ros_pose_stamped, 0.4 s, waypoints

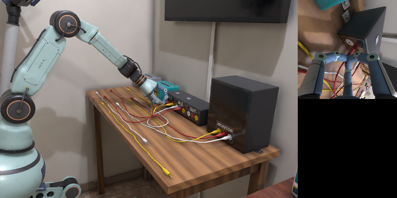R 631 -48 34, 62 -38 -69, 22 -76 62, 0, tips 0 -8 133, 5 3 130, -7 7 134. Base. Camera 45 -1046 436, 42 85 -31, 90 -44 1
pose: {position: {x: 0.6306, y: -0.0480, z: 0.0345}, orientation: {x: 0.893, y: 0.211, z: 0.284, w: 0.277}}
gripper: {position: 0.0001}
thumb: {thumb_x: 0.0000, thumb_y: -0.0084, thumb_z: 0.1328}
index: {index_x: 0.0045, index_y: 0.0033, index_z: 0.1303}
middle: {middle_x: -0.0074, middle_y: 0.0069, middle_z: 0.1343}
base: {forward: 0.0000, left: 0.0000, turn_left: 0.000}

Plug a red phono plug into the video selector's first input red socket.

pose: {position: {x: 0.6322, y: -0.0478, z: 0.0333}, orientation: {x: 0.893, y: 0.211, z: 0.283, w: 0.278}}
gripper: {position: 0.0206}
thumb: {thumb_x: 0.0000, thumb_y: 0.0136, thumb_z: 0.1140}
index: {index_x: -0.0179, index_y: -0.0098, index_z: 0.1056}
middle: {middle_x: 0.0191, middle_y: -0.0112, middle_z: 0.1023}
base: {forward: 0.0007, left: 0.0000, turn_left: 0.000}
